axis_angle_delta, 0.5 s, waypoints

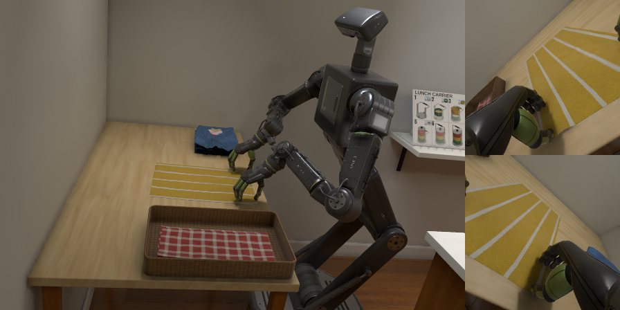R 362 -147 23, 2 -1 -100, 100 -3 2, 46, tips 15 16 125, 21 77 126, 4 77 125, -13 78 122, -27 80 109. L 369 92 21, 2 1 -100, -100 3 -2, 46, tips 15 -16 124, 21 -78 125, 4 -77 125, -13 -78 122, -28 -80 109. Base. Camera 668 1410 722, -15 -91 -38, -98 11 13

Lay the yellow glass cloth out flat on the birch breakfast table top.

right position: 0.0 0.0 -0.9; rotation: 0.32 -0.82 -0.47 0.1; gripper: 4.0; thumb: 0.0 0.7 0.0; index: 0.0 -0.6 0.0; middle: 0.0 -0.5 0.0; ring: 0.0 -0.5 0.0; little: 0.0 -0.5 0.0
left position: -0.1 -0.1 -0.9; gripper: 4.1; thumb: 0.0 -0.5 0.0; index: 0.0 0.4 0.0; middle: 0.0 0.5 0.0; ring: 0.0 0.5 0.0; little: 0.0 0.5 0.0
base: 0.0 0.0 0.0
